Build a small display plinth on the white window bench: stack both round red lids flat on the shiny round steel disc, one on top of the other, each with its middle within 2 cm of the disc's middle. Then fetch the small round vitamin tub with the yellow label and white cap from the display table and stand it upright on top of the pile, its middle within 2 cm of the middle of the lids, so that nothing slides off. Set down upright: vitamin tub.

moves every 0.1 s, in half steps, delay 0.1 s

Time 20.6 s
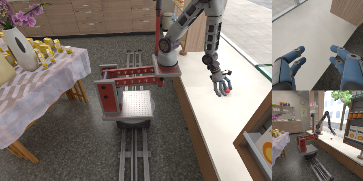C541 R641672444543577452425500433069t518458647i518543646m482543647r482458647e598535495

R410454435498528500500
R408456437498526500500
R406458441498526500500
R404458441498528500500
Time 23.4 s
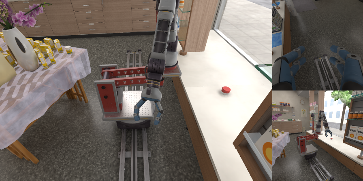C541 R506637363478567429405500530069t518458647i518543646m482543647r482457647e542537479

R459500479498504502500
R469500486498504502500
R482500493
R492500497
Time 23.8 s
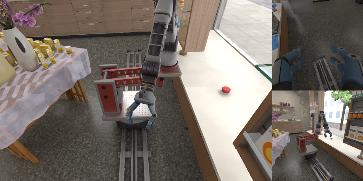C541 R498637359475566429406500533069t518458647i518543646m482543647r482457647e539540476

hold
hold
hold
B500501499
B500505494
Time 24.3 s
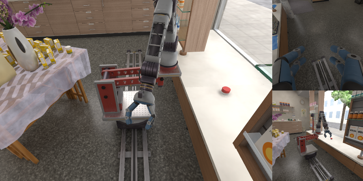C541 R498637359475565429406500533069t518458647i518543646m482543647r482457647e539540475

B500511487
B500518480
B500525473
B499531466
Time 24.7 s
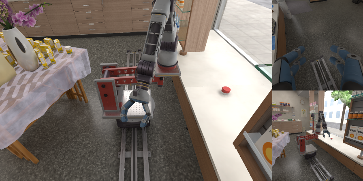C541 R491637363472566430407500537069t518458647i518543646m482543647r482457647e537540477

B498537460
B497543454
B495549449
B492555443
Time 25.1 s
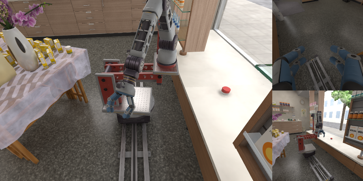C541 R470637379464566433412500547069t518458647i518543646m482543647r482457647e530540486

B489560439
R500500500 B486564435
B483567432
B479569428
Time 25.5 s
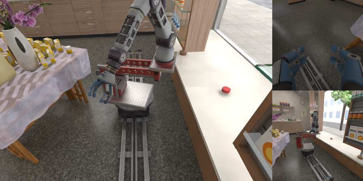C541 R436637413452566442423500564069t518458647i518543646m482543647r482457647e514540508

B474570426
B469571425
B465571424
B461569424
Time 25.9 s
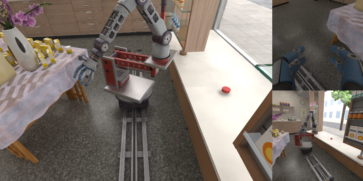C541 R405637450442566451436500577069t518458647i518543646m482543647r482457647e501540526

B458566424
B456562426
B455558428
B454553430
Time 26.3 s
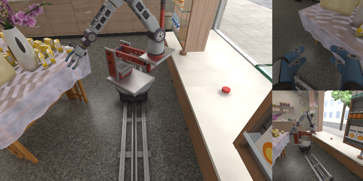C541 R373637501433566465453500588069t518458647i518543646m482543647r482457647e484540555

R500500502500500500500 B454547433
R498500502 B455541437
B457536442
B460531447
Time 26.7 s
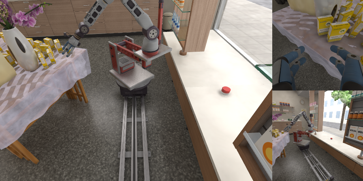C541 R348637549428566477470500595069t518458647i518543646m482543647r482457647e468540583

B463527452
B468522457
B472517463
B477512470
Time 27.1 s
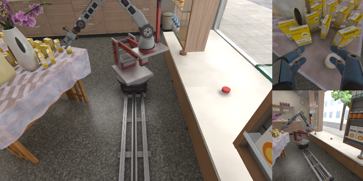C541 R334637585426566487483500599069t518458647i518543646m482543647r482457647e456540604

B482509478
B488507485
B493504491
hold
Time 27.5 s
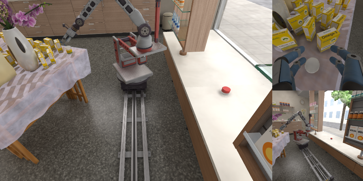C541 R328637601425566492489500599069t518458647i518543646m482543647r482457647e451540615

hold
hold
hold
R507504488500498500500
R512508475500496500500
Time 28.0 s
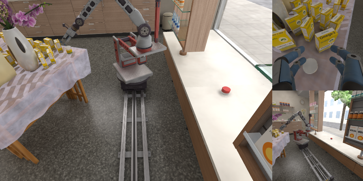C541 R328637602425566492489500599069t518458647i518543646m482543647r482457647e450540616

R516520467500494500500
R514530469
R512538479
R505536490500498500500
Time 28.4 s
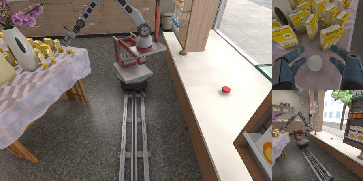C541 R330641597425566490486500599069t518458647i518543646m482543647r482457647e450541614

R502530498
R500524498t500502500i500498500m500498500r500502500
R500514500t500505500i500495500m500495500r500505500
Rt500508500i500491500m500491500r500509500
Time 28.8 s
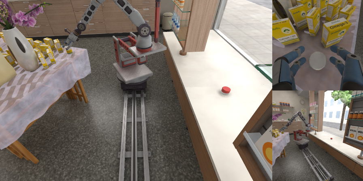C541 R331647596425566489485500599069t518458647i518543646m482543647r482457647e447543613

R500502500t500510500i500489500m500489500r500511500
Rt500503500i500496500m500496500r500504500
Rt500509498i500488498m500488498r500512498
Rt500502500i500498500m500498500r500502500
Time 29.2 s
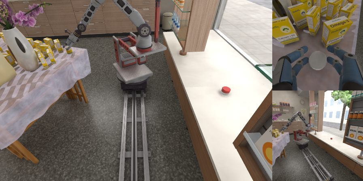C541 R331648596425566489485500599050t518467647i518533647m482533647r482467647e447543613

Rt500503499i500497499m500496499r500504499
Rt500506499i500492499m500488498r500512498
R500490500t500499500i500501501m500497500r500503500
R502474500t500498501
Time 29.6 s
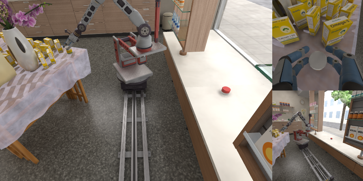C541 R331648596425566489485500599040t518472646i518528645m482532646r482468646e447543613

R512458497m500497500r500503500
R525448492500498498500m500496500
R539452487m500495500r500504500
R545460485500498498500
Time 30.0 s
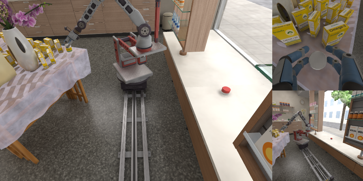C541 R333641595426566489485500599043t518470647i518530647m482533647r482468647e452540613

R547474485500496500500m500494499r500505499
R541480487r500506499
R529488490
Rm500494499r500506499
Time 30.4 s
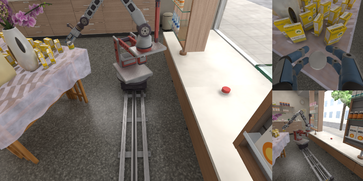C541 R342635592426566487483500599044t518470647i518530647m482532647r482468647e460534613

Rr500507499
R500500500m500493499
Rm500493498r500508498
hold
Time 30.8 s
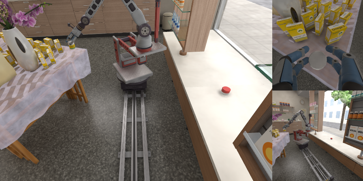C541 R344634592426566487483500598044t518470647i518530647m482532647r482468647e462533613

Rm500492498
Rr500508498
R502500498m500491498
R513500489500498498500
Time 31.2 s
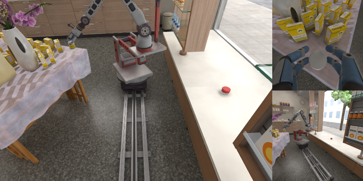C541 R344634592426566487483500598044t518470647i518530647m482532647r482469647e462533613

R530500480500494498500r500509498
R548498467500492498500m500490498
R563498456500490496500
R578498444500488496500
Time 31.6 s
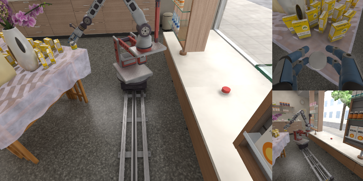C541 R353634586428567484478500598044t518470647i518530647m482532647r482468646e467530612

R589500438500484496500m500489498
R595500433502482496500r500510499
R597498431502482494500
R599500429502482494500r500511498
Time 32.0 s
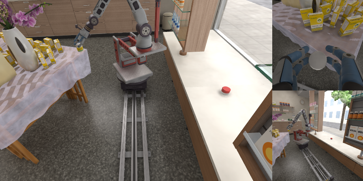C541 R369634575431569477468500595044t518470647i518530647m482531647r482468647e476527610

R599500429500480494500m500489498
R599504429500478496500m500488498
R599504429500478496500r500512498
R599506429502478496500
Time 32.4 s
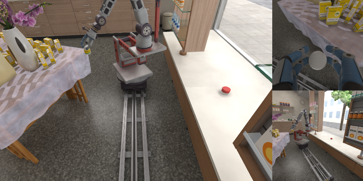C541 R391635559438571468454500589044t518470647i518530647m482531647r482468647e489523609

R599508429502476496500
R600512427502474496500m500487497r500512497
R600512427500474496500
R599514429500474496500r500513497
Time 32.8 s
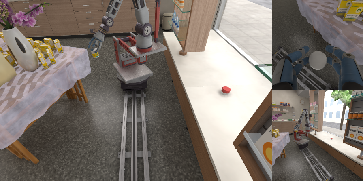C541 R408636547444573461442499581044t518470647i518530647m482531647r482469647e495521609

R599514429500474496500
R599518429502472496500
R599518429502472498500m500486497r500513497
R601520429500472498500
